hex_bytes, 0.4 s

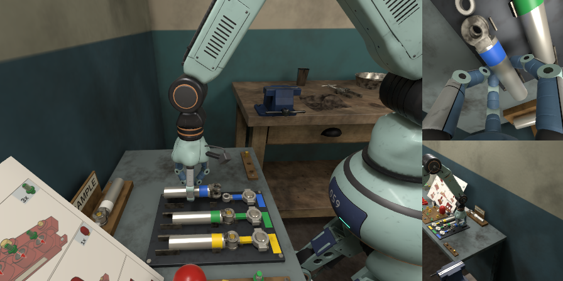R -52 383 447, -2 100 -3, -86 -3 -51, 15, tips 0 -4 146, 31 19 146, -5 4 146. Base. Camera 432, 0 48 88, 100 1 0

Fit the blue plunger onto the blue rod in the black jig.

8057F68917DE7FE81BDAD800800800800800800800800800800800800
